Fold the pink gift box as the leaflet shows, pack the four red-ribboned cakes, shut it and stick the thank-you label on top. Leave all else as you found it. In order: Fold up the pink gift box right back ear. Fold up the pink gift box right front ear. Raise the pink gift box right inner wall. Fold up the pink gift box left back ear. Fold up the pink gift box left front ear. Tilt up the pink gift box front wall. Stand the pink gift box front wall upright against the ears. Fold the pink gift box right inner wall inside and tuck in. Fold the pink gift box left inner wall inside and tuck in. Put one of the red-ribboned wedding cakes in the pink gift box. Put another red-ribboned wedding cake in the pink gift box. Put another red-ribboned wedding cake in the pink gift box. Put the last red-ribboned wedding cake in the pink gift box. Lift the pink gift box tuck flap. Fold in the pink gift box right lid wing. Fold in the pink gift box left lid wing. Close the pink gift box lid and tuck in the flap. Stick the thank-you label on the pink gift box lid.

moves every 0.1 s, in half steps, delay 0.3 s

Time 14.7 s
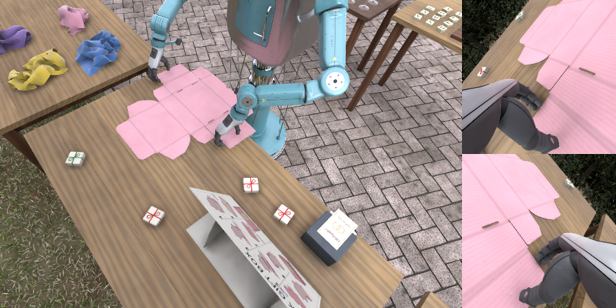C556 R428721509515597519442524422060t515508625i521582625m504584625e454659589 L507720417521597512585476547062t515492625i521417625m504414625e590653424

Ri500505500
hold
Ri500505500
R497486497500500500500 L498488501500500500500t500504500i500491500m499495501
R489452489498498501500i500505500 L496458506t500510500i500484500m499488501
R487430482492494501500i500501500 L492438518498502501500i500489500m500490500
R491444482482486503500i500498500m500499500 L491450542499506503500i500497500m500495500
R497472486474480506500 L490474564500508504500i500502500m501500499
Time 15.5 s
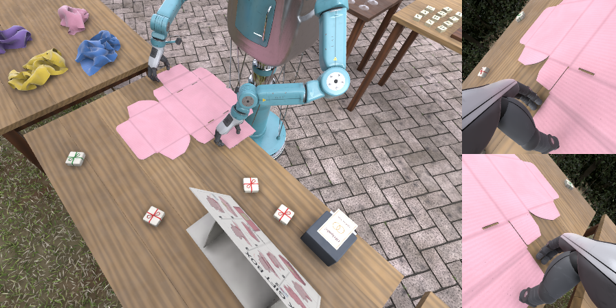C556 R428719509515597519442524422064t515508625i521588625m504586625e453659589 L508719418521597512585476547069t515494625i521410625m504411626e590653424

R498484488471476507500i500498500 L490492579498510505500
R499488487470476505500 L487500584498512505500
R497490486470476505500 L485506585498512507500
R495494487468476506500 L485508585498510507500
R497494486468476506500 L483508584498510505500
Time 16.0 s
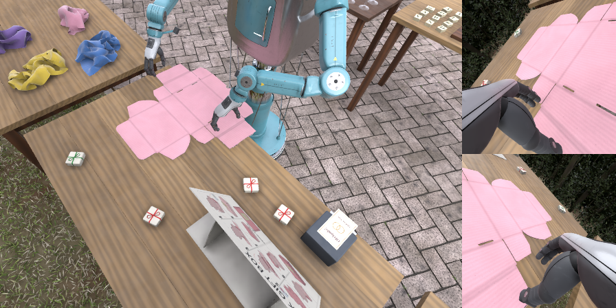C556 R426708504509600502454506411063t515508625i521586625m504585625e451656594 L505710432518598508588480542083t515502625i521404625m504405625e590653424

R498494488470476505500 L481508584498512505500
R496494489470476505500 L480508583498512505500e474526527
R494494490468476506500 L482510582498512507500e473526530
R494496490468476506500 L481512580498510507500e474528533
R496496489471476507500 L484518570498510507500
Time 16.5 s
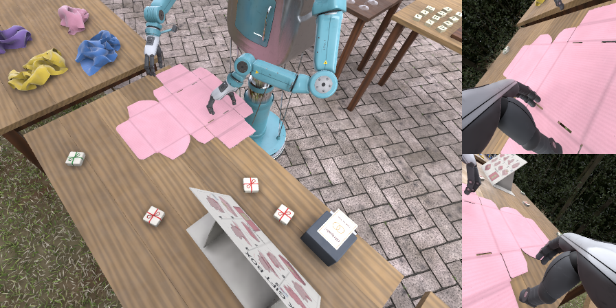C556 R425706500507597476475479406063t515508625i521586625m504585625e452653600 L500712453513599505593486534083t515502625i521404625m505405625e586661431

R496496491469474508500 L491528549497506508500
R499496492468474506500 L496534527497504510500
R498498494468474506500 L501530513497502514500
R498500494469476508500 L502522506495500519500
R499504496469476508500 L504516500493498526500
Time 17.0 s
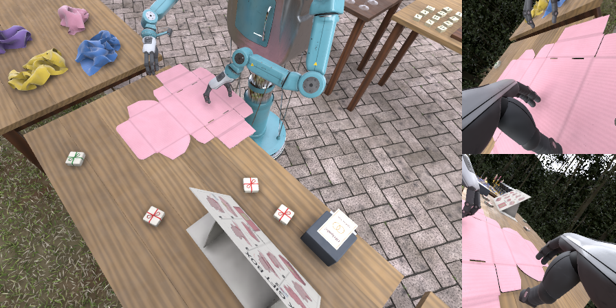C556 R424705497509587452497452412063t515508625i521586625m504585625e454657599 L496717470507600502596493527083t515502625i521404625m505405625e581667439

R500510494472478506500 L506512500492500529500
R498524484481484505500 L504508500493500531500
R500542477490490502500 L504508500493500531500
R506556476496496501500 L502508499493500531500
R510556481 L502508499493500526500
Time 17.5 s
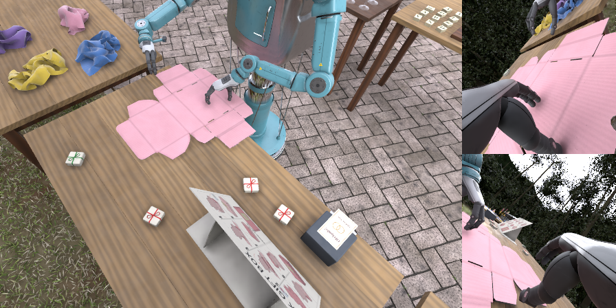C556 R424705494517572433516431429063t515508625i521586625m504585625e459665587 L496721471487599496596514526084t515503624i521404625m505405625e589670443

R507534491 L503504501495500515500
Lt500498500
hold
hold
R506502487
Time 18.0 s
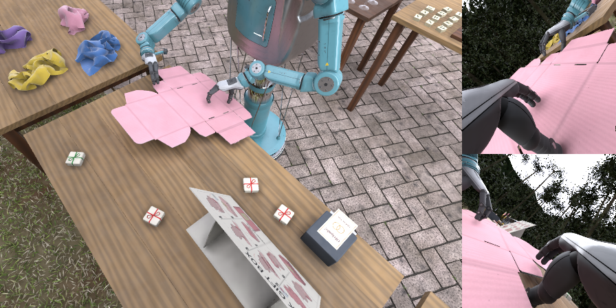C556 R425716490518570431519429432063t515508625i521586625m504585625e459666572 L496723471467594491591534525084t515503624i521404625m505405625e598671449

R513502473
R519500465 L497502499
R519498467 L497502499501500497500t500498500
R514496480 L497500499505500485500e477494479
R505494492 L497498499508500471500
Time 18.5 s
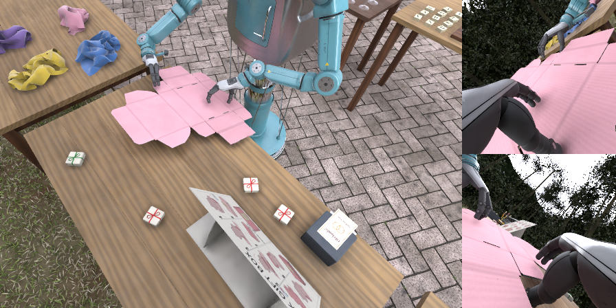C556 R427716486518571432519429432063t515508625i521586625m504585625e459666571 L496723471467594491591534525084t515503624i521404625m505405625e599671449

R499494498 L495498498509500462500
R500494500 L496498500511500462500
R500492500 L494498500511500462500t500501500
R501490497t500500499 L496500500509500462500
R508478488 L496502500507502474500
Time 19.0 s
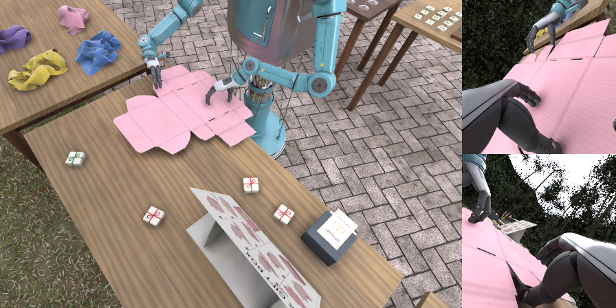C556 R429715483518571432519429432063t515508625i521586625m504585625e461667571 L496723471488599496596513526082t515501624i521404625m505404625e591670444

R519466478 Lm500500501
R530460467t500501500e505502519 L504510500
R536464460t500502500e504502511
R536474454 Lm500500502
R539488451t501503501
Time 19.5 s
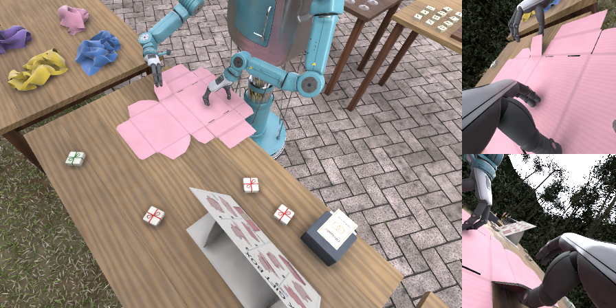C556 R431709480518571432519429432064t515506624i521586625m504585625e462668573 L495721471508600502596492526083t515502624i521404625m504404624e580669441

R539502451
R537514456
R531524463
R525530469t501502500
R520532475 Lm501499501
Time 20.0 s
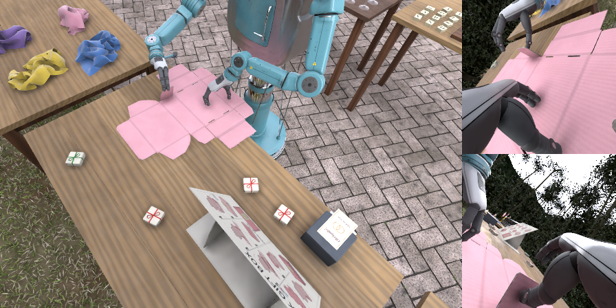C556 R441706468518571432519429432063t515508625i521586625m504585625e464669572 L495721471507600502596493526083t515502624i521404625m504404625e580669442

R516532481
R509522490
hold
hold
Rt501499500
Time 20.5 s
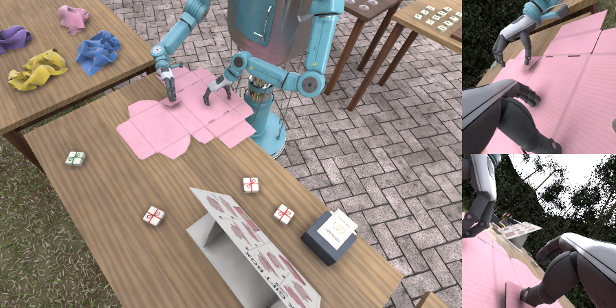C556 R447713461518571432519429432061t515510625i521586625m504585625e468671564 L495721471507600501596493526083t515502624i521404625m504404625e580669442

hold
hold
Rt500498500
R497502499
Rt500497499 Lm501498501
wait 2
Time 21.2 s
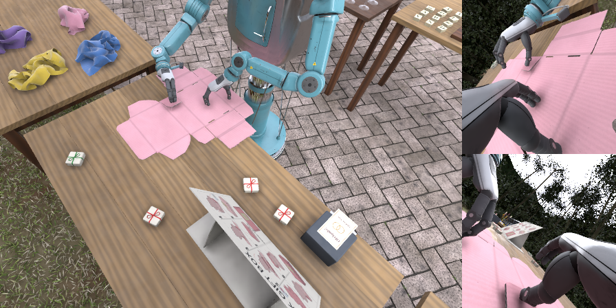C556 R447713461518571432519429432061t516510625i521586625m504585625e469671563 L495721471507600501596493526083t515502624i521404625m504404625e580669442

hold
R485462517
R472426534t499499501e469490565
R461418554
R457432566t500501501 Lm500498501
R470452582
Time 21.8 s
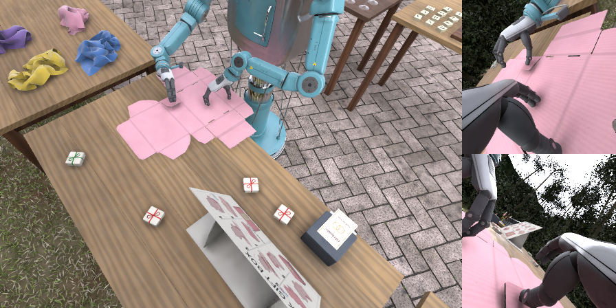C556 R446711462518571432519429432063t516507624i521586625m504585625e468671565 L496721471507600502596493526083t515502624i521404625m504404625e581669442

R491470598t500501500
R514490604499498498500
R528502601499496498500e523488594
R538516594500490500500
R548524591500484500500
